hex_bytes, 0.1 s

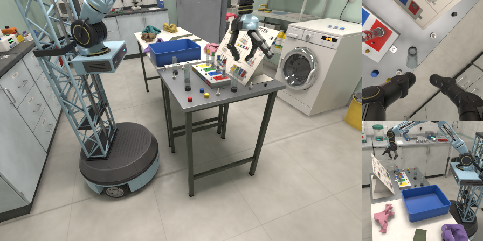R 272 304 896, 3 99 -13, 83 -10 -54, 24, tips 0 -24 176, 30 120 161, 0 23 178, -30 124 157. Base. Camera 1290, -3 60 80, 100 5 0

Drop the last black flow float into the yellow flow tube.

81A8A789D7C68A063BD7D800800800800800800800800800800800800800800800
